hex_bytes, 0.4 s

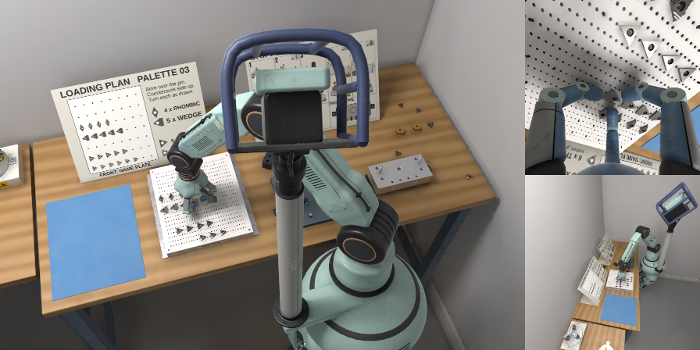R -207 1375 832, -1 100 0, -96 -1 -27, 29, tips 0 -23 134, 19 11 133, -19 11 133. Base. Camera 1409, 0 83 56, 100 1 0

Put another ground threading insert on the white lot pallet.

73C51A683800800800CD6800800800800800800800800800800800800
